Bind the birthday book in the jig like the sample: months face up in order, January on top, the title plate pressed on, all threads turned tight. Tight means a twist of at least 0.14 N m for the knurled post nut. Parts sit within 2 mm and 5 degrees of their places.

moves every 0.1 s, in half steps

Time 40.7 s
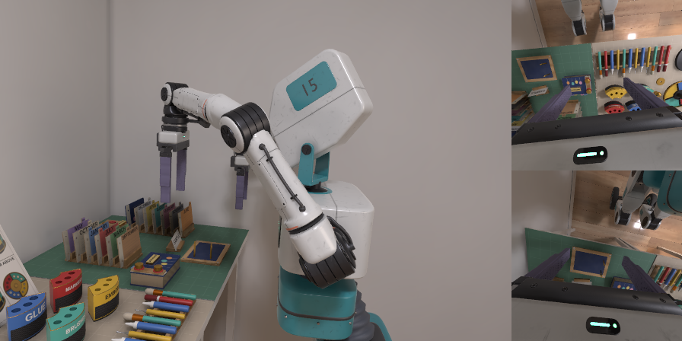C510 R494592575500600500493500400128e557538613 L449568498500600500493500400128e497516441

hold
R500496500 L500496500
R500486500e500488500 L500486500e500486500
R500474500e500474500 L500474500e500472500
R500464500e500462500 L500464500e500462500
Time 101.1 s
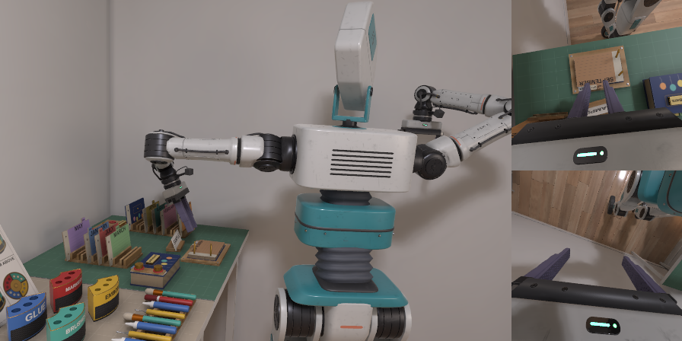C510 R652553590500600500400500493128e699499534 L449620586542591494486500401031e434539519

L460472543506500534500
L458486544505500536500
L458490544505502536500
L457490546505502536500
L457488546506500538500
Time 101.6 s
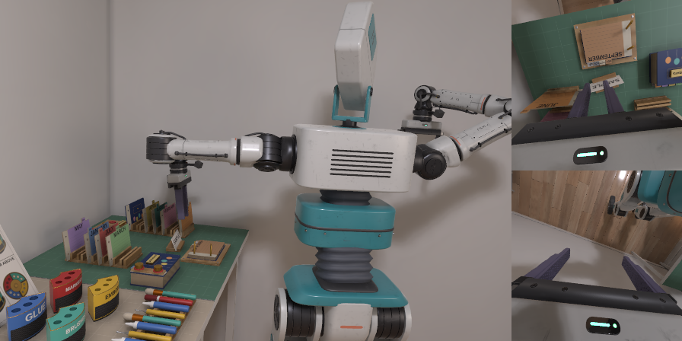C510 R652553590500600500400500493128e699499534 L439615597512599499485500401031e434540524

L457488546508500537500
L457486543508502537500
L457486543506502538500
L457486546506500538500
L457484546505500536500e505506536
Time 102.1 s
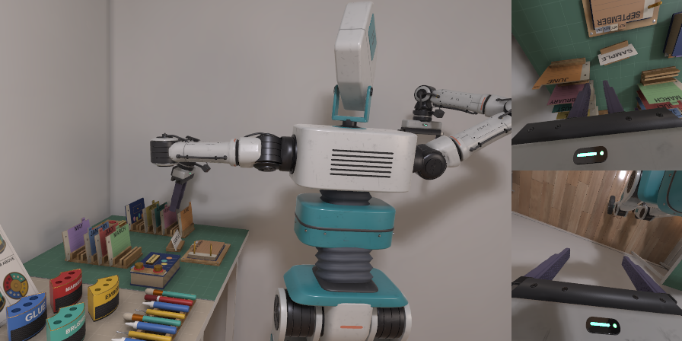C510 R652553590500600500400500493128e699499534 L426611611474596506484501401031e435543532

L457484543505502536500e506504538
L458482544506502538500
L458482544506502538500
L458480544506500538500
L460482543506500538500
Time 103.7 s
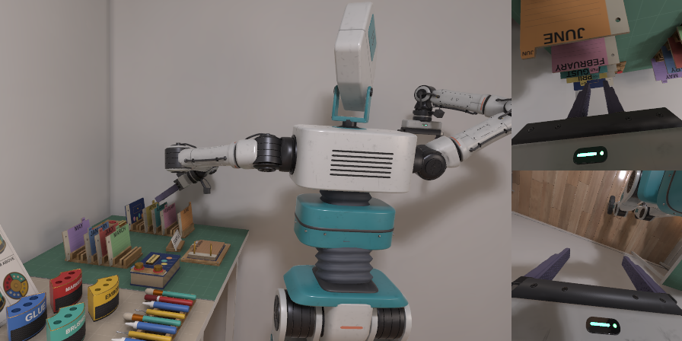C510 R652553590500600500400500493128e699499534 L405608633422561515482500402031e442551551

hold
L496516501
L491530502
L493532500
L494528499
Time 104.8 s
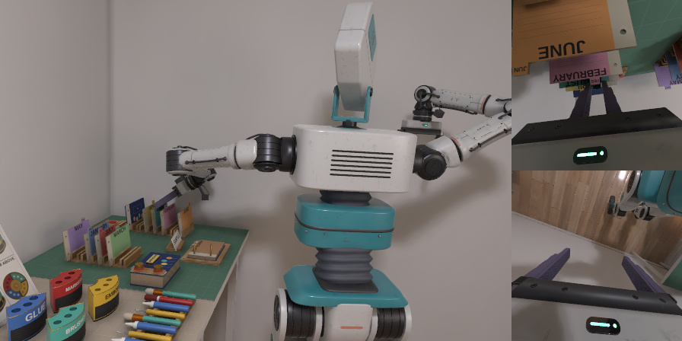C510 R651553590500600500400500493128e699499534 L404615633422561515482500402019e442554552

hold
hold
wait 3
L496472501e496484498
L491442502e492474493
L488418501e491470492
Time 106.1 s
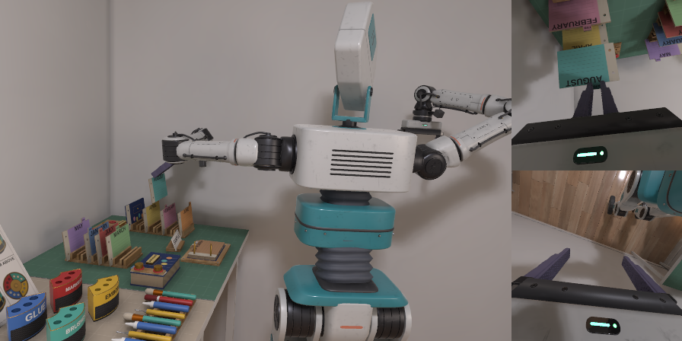C510 R652553590500600500400500493128e699499534 L401581632426565514482500402018e440543549

L523472465496500475500
L537514456496498468500
L542534453493498465500
L543538452492498463500
L545536453495498464500
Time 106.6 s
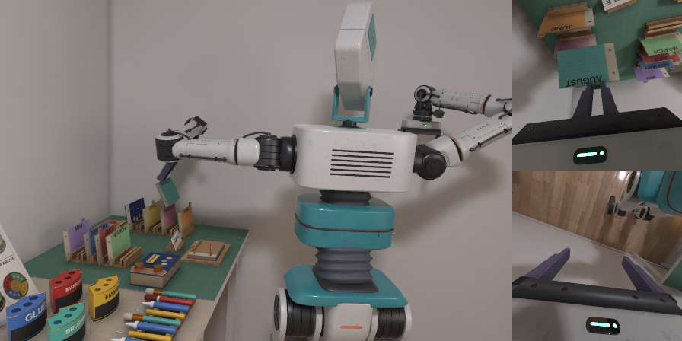C510 R652553590500600500400500493128e699499534 L411585620449586509483501401018e437541541

L546536452495500464500
L545536450495500464500
L545536453495498464500
L545532453493498465500
L546532452492500463500
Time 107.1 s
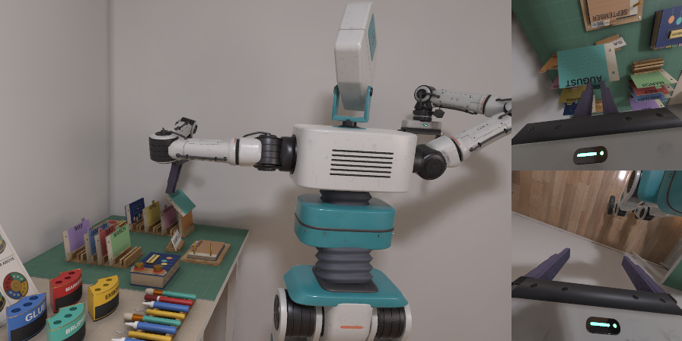C510 R652553590500600500400500493128e699499534 L424595606481598504484501401018e435540530

L546532452494500462500
L545532450495498464500
L545530450495498464500
L546530452493498465500
L546530452493500465500
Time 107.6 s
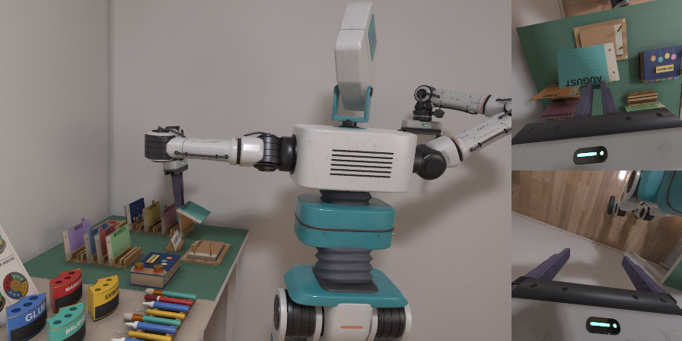C510 R652553590500600500400500493128e699499534 L437604593515599499485501401018e434538520

L546528452495500464500
L545528450495498464500
L545530453493498465500
L540546460496500468500
L532564466495500474500
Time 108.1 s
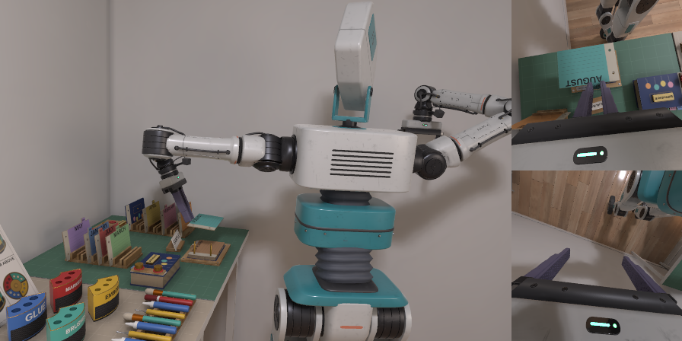C510 R652553590500600500400500493128e699499534 L448614580546589494486500401018e435536513

L517566479496500485500
L506556495499500496500
L502532499
hold
hold
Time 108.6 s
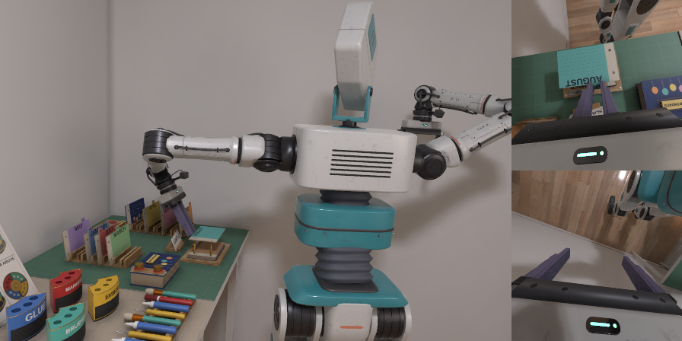C510 R652553590500600500400500493128e699499534 L450624578549587493487500401018e435537516

hold
L498504501
L497510502
L498514501
L500516500
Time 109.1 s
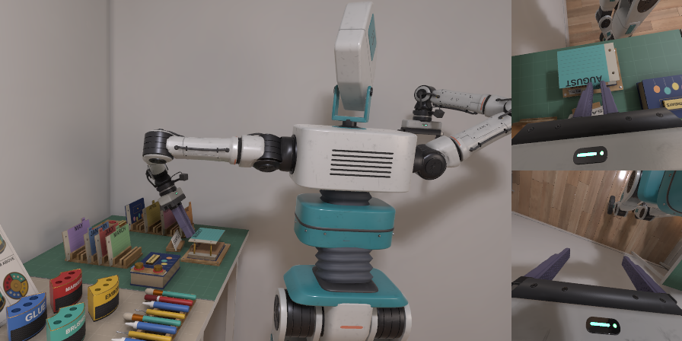C510 R651553590500600500400500493128e699499534 L450627579549587493486500401018e434538517

L500518500
L500516500
L500510500
hold
hold
hold
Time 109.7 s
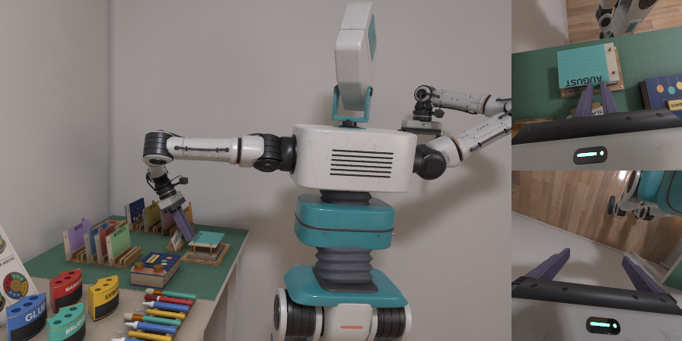C510 R652553590500600500400500493128e699499534 L450629579549587493486500401018e434539518

L500514500
L500528500
L500532500
L500526500500500500513
L500516500
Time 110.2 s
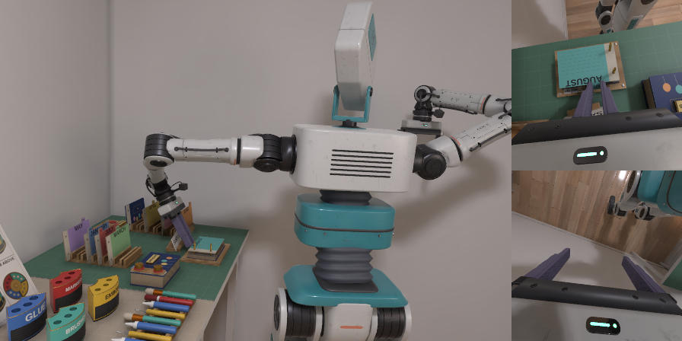C510 R651553590500600500400500493128e699499534 L450636579550587493486500401018e434541520

hold
hold
hold
hold
L492472496501500504500
L481450492503500510500
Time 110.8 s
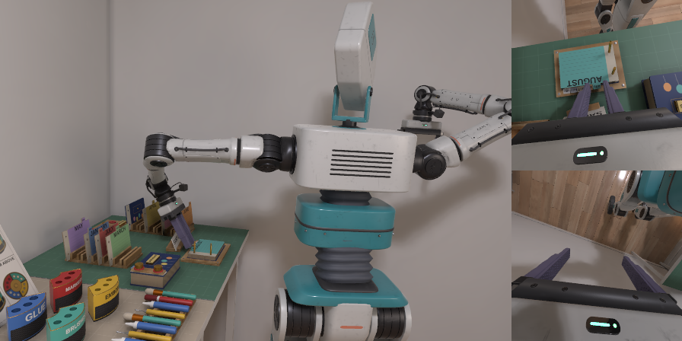C510 R651553591500600500400500493128e699499534 L449634578548587493486500401031e434540519

L465458484503500520500
L452474477503500530500
L442482474504500535500
L441482475504500535500
L441482472504500535500
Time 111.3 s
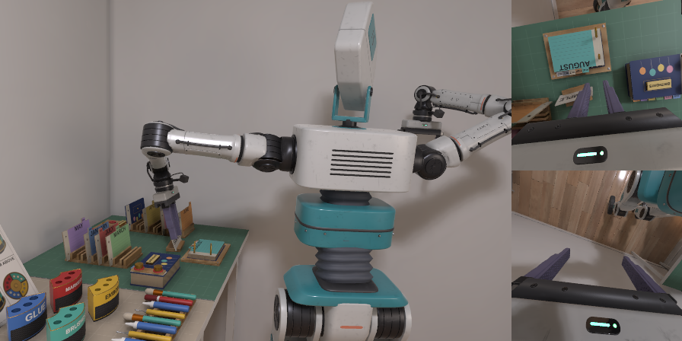C510 R651553590500600500400500493128e699499534 L437626573526597497487500401031e436531507

L439480473504500535500
L441480475504500535500
L442480474504500535500
L441478472504500535500
L439476473507500535500e518478464
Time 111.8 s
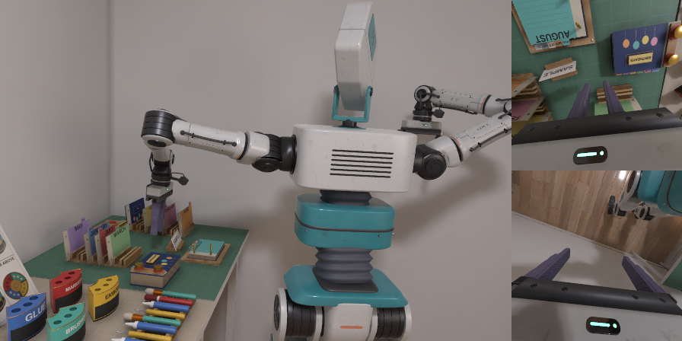C510 R652553590500600500400500493128e699499534 L419620565489599501487500401031e440522497

L441478475507500535500
L442478474504500535500
L441476472504500535500
L441474472504500535500
L441474472504500535500
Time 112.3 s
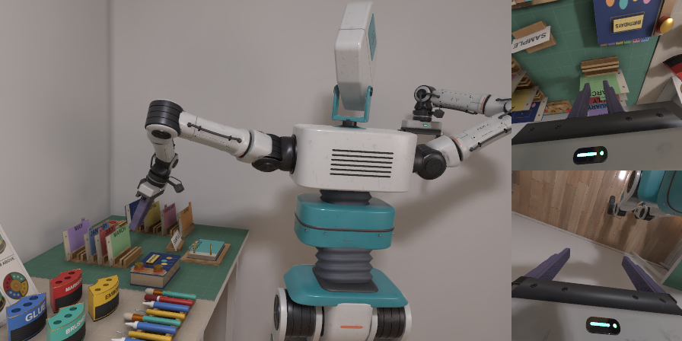C510 R652553590500600500400500493128e699499534 L402613558457590506486500401031e445516489

L442474474504500535500
L442472474505500536500
L442472474505500536500
L442472474504500535500
L446480476503500533500
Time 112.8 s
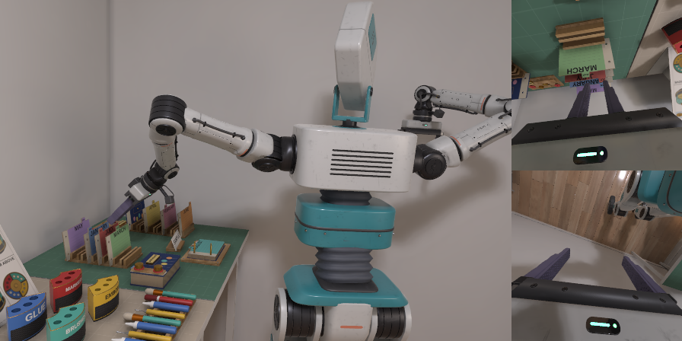C510 R652553590500600500400500493128e699499534 L388606551432573510486501401031e448514484

L464506482503500523500
L481528492503500513500
L493524498
hold
L500500500
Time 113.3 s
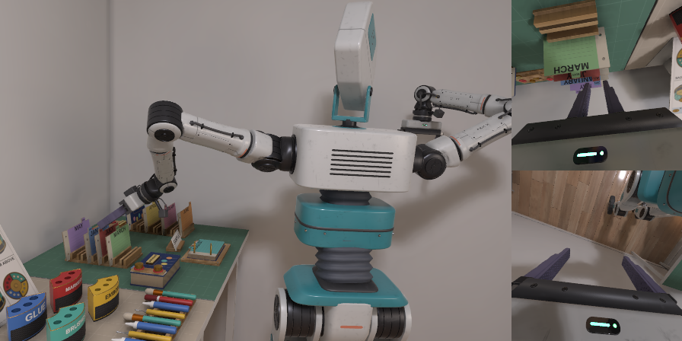C510 R651553590500600500400500493128e699499534 L381609548422561511486500401031e446518486

hold
hold
hold
hold
L494516499
L488530501
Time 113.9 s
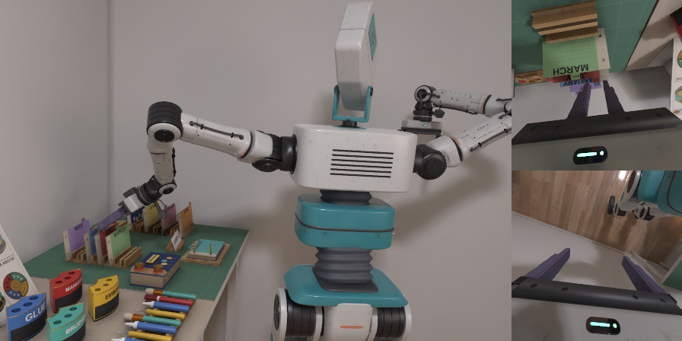C510 R652553590500600500400500493128e699499534 L380611548422561511486500401031e445518486

L490534500498500501500
L496528501
L500516500
L500504500
hold
L500500500500500500469
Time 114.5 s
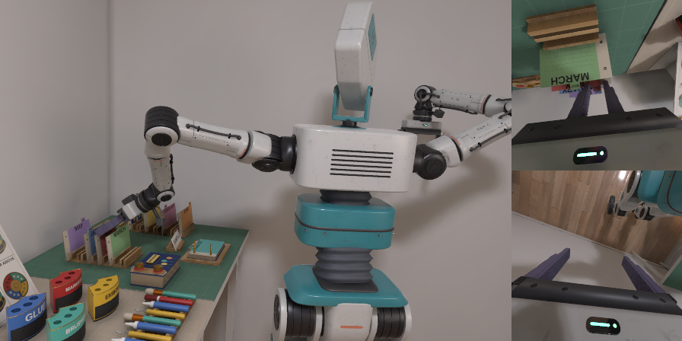C510 R652553590500600500400500493128e699499534 L379616548421561511486500401031e443521489

hold
hold
hold
hold
hold
L496472501
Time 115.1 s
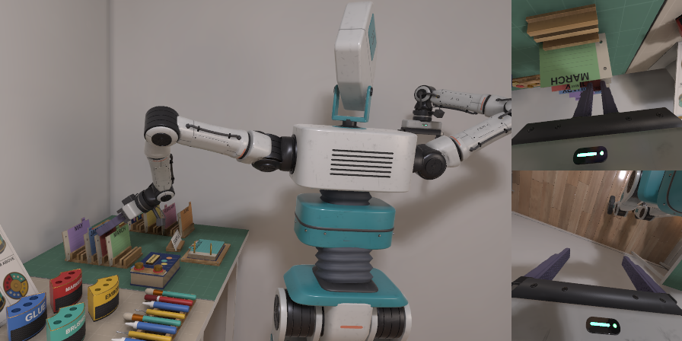C510 R651553590500600500400500493128e699499534 L379616548421561511486499401018e443521489

L493440500
L490412500e531466461
L486398501
L485394504
L488398504500500497500
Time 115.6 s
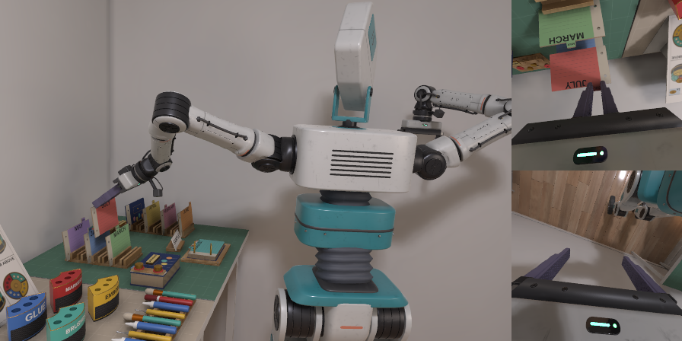C510 R651553590500600500400500493128e699499534 L376590549422562511486500401018e451512481

L506418508499500488500
L528444514497500480500
L549488521497500470500
L561526524496500465500
L568544523496500462500
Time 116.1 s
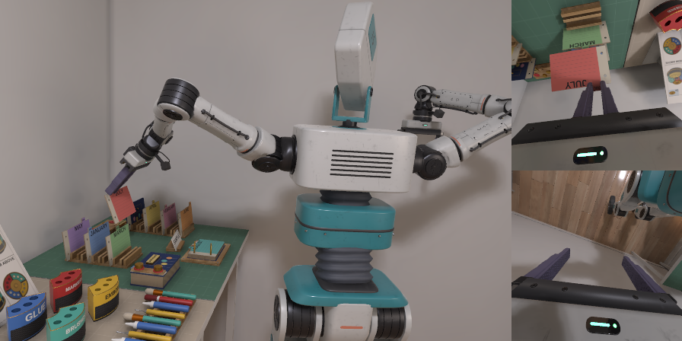C510 R652553590500600500400500493128e699499534 L387584553440579508486500401018e454504482

L570544522495500461500
L570542522495500461500
L570542522495500464500
L568542523495500464500
L570540522495500461500
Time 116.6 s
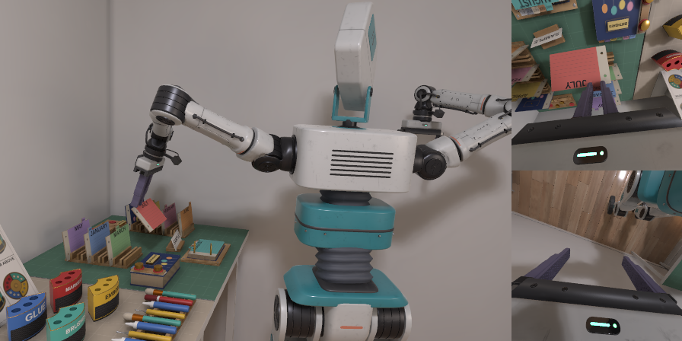C510 R652553590500600500400500493128e699499534 L407596560472596504486500401018e449508488

L570538522496500462500
L570538522496500462500
L570538522495500464500
L570538522494500462500
L570536522494498462500
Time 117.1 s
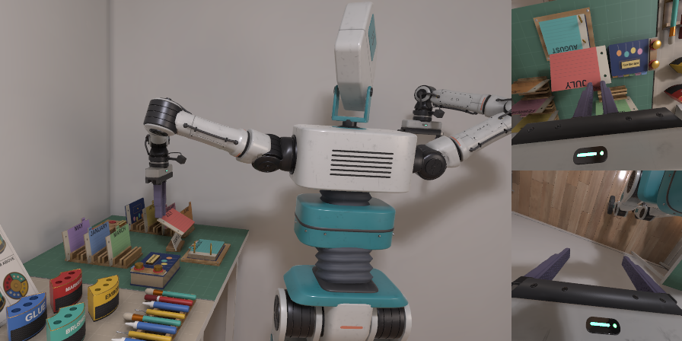C510 R652553590500600500400500493128e699499534 L426606566508600499486500401018e442516496

L570534522495500464500
L570534522496500462500
L570534522496500462500
L570534522495500464500
L564536521496500465500
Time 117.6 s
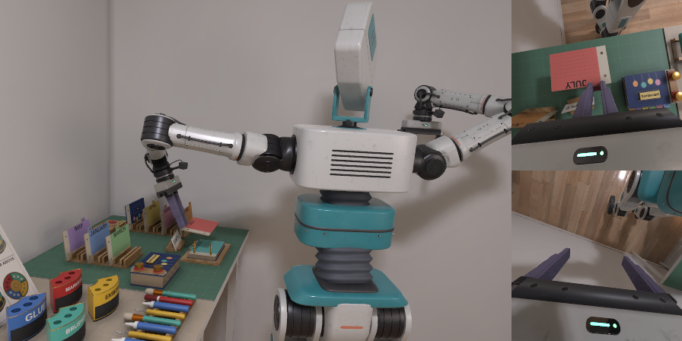C510 R651553590500600500400500493128e699499534 L446616572542591494486500401018e436527507

L544544514497498477500
L522548506499498488500
L507532502
hold
hold
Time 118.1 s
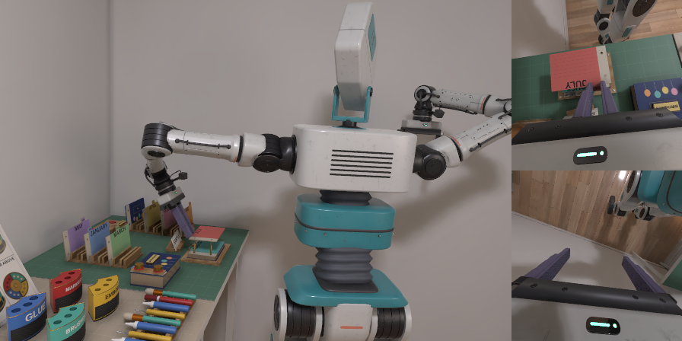C510 R651553590500600500400500493128e699499534 L450624573550586494487500401018e435532513

hold
L498504501500502500500
L498512501501504502500
L500516500
L500516500
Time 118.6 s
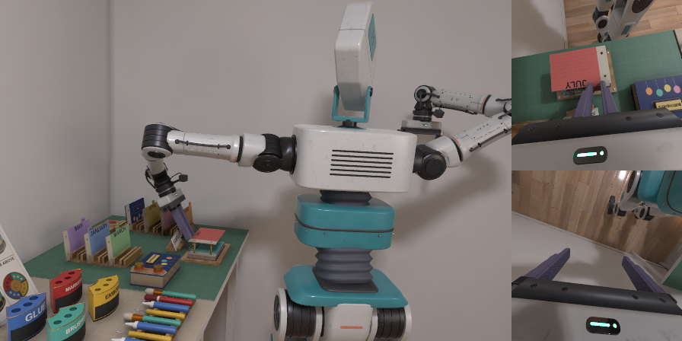C510 R652553590500600500400500493128e699499534 L450626573549587493485501401018e435533513

L500516500
L500516500
L499510498
hold
L500500500
hold
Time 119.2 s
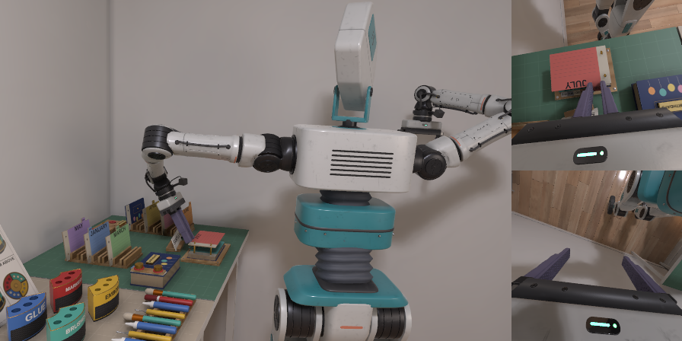C510 R652553590500600500400500493128e699499534 L450629573549587493485501401018e435534514

L500502500
L500514500
L500526500
L500530500
L500528500498500501513
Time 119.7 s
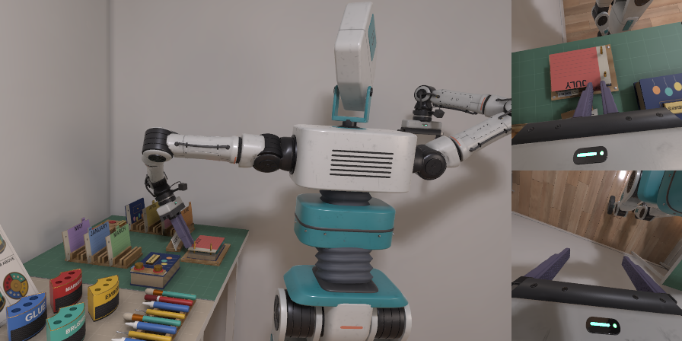C510 R651553590500600500400500493128e699499534 L450635573549587493485500401018e435536516

L500516500
hold
hold
hold
hold
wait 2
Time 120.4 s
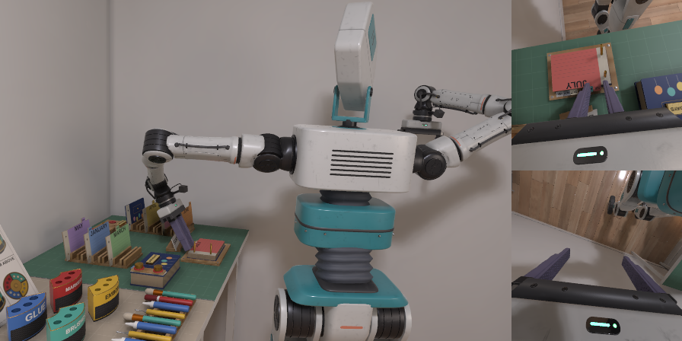C510 R652553590500600500400500493128e699499534 L450636573548587493485500401031e434537517

L499474508501500504500
L496452521503500510500
L493460540504500522500
L491480560506500534500
L490488569505502536500
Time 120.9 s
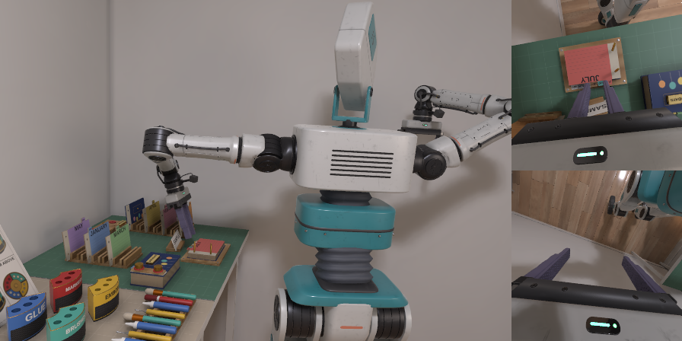C510 R652553590500600500400500493128e699499534 L448628584530595496485500401031e435536516

L487486568505502536500
L487486568506500538500
L488486570508500537500
L487484568508502537500
L487484568506502538500
